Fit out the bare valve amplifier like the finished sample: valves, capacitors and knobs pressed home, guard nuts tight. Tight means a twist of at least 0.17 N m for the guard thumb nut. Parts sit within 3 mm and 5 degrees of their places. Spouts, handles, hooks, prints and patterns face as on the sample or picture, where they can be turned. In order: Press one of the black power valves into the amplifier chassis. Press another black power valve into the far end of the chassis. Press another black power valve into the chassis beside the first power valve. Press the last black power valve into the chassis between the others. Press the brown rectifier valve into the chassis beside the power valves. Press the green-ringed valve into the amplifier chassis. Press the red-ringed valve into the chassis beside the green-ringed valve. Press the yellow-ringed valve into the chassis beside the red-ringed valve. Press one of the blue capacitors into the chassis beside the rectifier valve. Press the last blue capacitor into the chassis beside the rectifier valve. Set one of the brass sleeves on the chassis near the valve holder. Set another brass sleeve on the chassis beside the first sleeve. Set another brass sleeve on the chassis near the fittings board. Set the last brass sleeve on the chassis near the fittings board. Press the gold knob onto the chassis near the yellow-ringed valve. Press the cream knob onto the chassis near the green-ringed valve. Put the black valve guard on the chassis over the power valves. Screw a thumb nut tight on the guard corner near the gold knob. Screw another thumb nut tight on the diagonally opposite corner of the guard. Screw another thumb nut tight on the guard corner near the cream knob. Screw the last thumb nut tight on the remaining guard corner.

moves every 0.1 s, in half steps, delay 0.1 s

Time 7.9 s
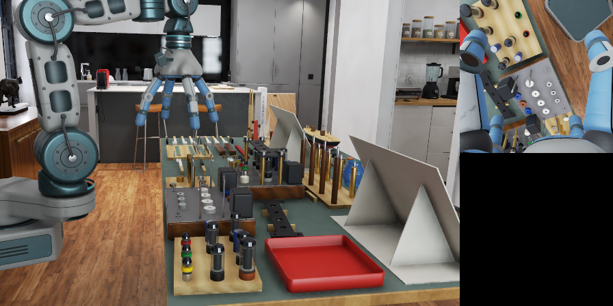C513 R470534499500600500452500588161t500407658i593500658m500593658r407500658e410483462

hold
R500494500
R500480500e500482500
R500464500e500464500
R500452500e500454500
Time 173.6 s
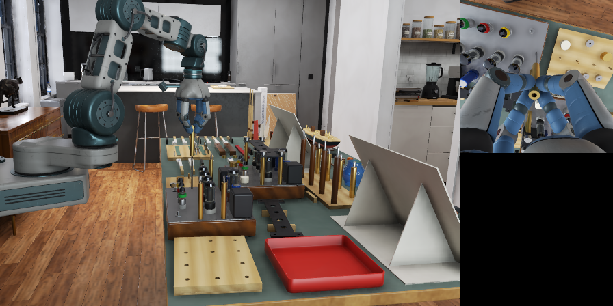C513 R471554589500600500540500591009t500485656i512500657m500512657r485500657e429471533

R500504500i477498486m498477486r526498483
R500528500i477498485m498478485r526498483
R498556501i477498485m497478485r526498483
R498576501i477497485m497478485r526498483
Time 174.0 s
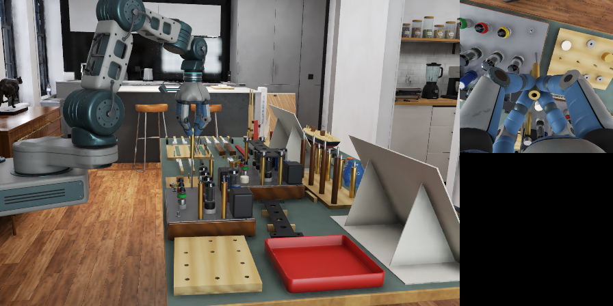C513 R471558589500600500540500591009t500485656i512500657m500512657r485500656e430471533

R498584501500500498500i477497485m497478486r526498483
R498584501i477497485m497478486r526498483
R498578501i477497485m497478486r526497483
R500560500i478497485m497478486r526497483
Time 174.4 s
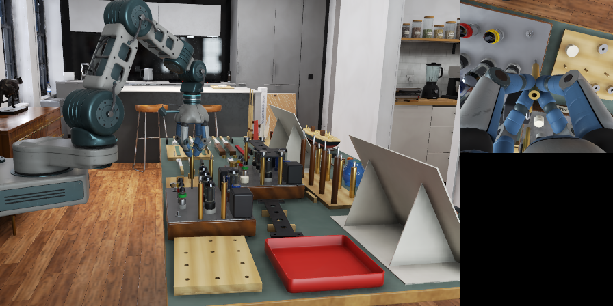C513 R471575589500600500541500591009t500485656i512500657m500512656r485500656e433474538

R500538500t499516491i478497485m497478486r526497483
R498516500i478497486m497478487r526497483
R498504500t499515492i478497486m497478487r526497483
Rt499515492i478497486m497478487r526497483
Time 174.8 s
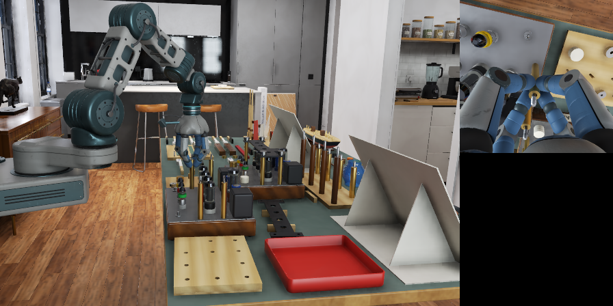C513 R471582590501600500540500591009t500485656i512500656m500512657r485500656e435476541

Rt499516491i478497486m497478486r526497483
Rt499512494i483498490m498483490r520498488
Rt500504498i494499497m499494497r507499496
Rt500499500i501500500m500501500r499500500
Rt500497500i503500500m500503500r497500500
Rt500496500i503500500m500504500r497500500
hold
Rt500499500i503500500m500503500
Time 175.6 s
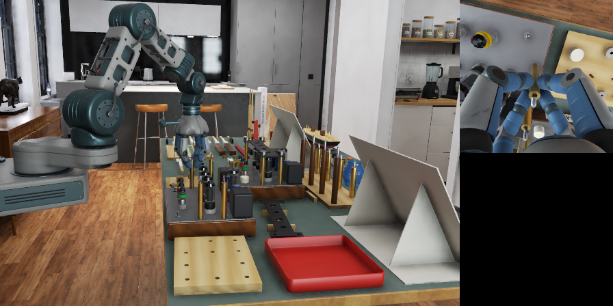C513 R471583589501600500540500591015t500481656i515500657m500515657r482500657e435476541

Ri505500500m500504500r499500500
Rt500499500m500504500r498500500
Rt500499501r498500501
Ri502500501
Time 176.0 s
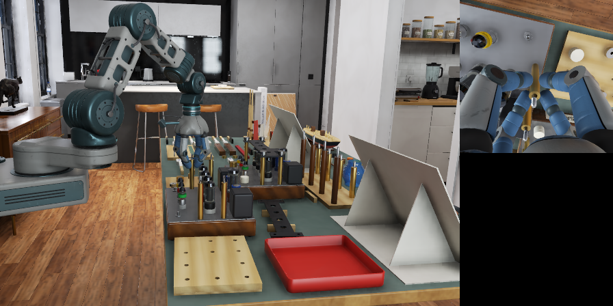C513 R471583589500600500540500591021t500480656i519500657m500519657r480500657e435476541

hold
hold
R500472500t500494500i506500500m500507500r494500500
R499444504t500491500i509500500m500509501r492500500
R496434518500506500500
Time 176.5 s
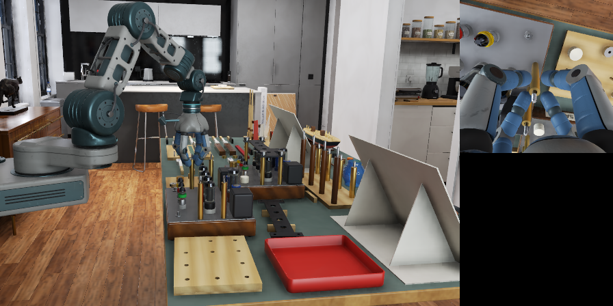C513 R471579590501600500540500591029t500476657i524500658m500524657r476500658e435476540

R491446537500510500500i504500500m500504500r496500500
R483476564500518500500
R476508585500524500500e508522560
R473534594500526502500
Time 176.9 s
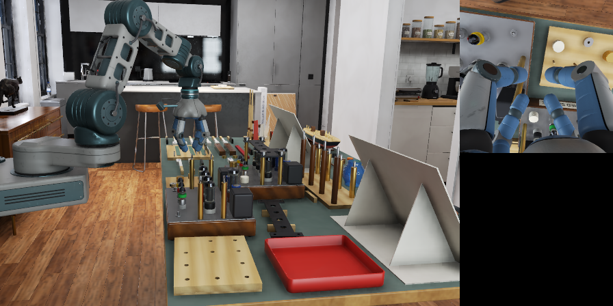C513 R468570599501600500549500587041t500470657i530500658m500529657r471500658e433474542

R473548594500526500500
R473554594500528500500
R471554594500528500500
R474554590502526499500
